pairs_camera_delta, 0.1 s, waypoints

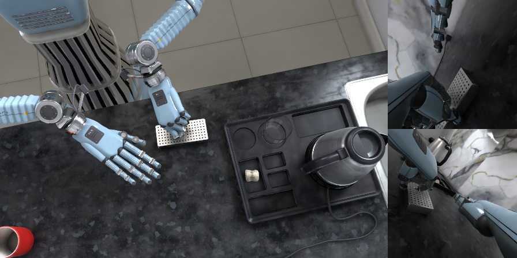R -198 68 1043, 9 33 94, 84 47 -25, 54, tips 57 140 60, 29 204 87, 5 217 91, -20 207 87, -45 175 77. L -41 -15 1081, 42 16 89, -21 -94 26, 0, tips 18 -78 126, 17 -101 127, 6 -68 75, -9 -63 61, -21 -61 53. Camera 1055, 1 -27 -96

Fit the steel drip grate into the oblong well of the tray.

R: position x=+0 y=+0 z=+0 grip=-1 index index_x=+1 index_y=-1 index_z=+1 middle middle_x=+0 middle_y=+0 middle_z=+0 ring ring_x=+0 ring_y=+0 ring_z=+0 little little_x=-1 little_y=+1 little_z=-1 | L: position x=+1 y=+0 z=+0 rotation rx=+0.0 ry=+0.1 rz=+0.0 grip=+1 thumb thumb_x=-2 thumb_y=-3 thumb_z=-1 index index_x=+0 index_y=+4 index_z=+0 middle middle_x=+1 middle_y=+1 middle_z=-2 ring ring_x=-1 ring_y=-1 ring_z=-2 little little_x=+0 little_y=-1 little_z=-2
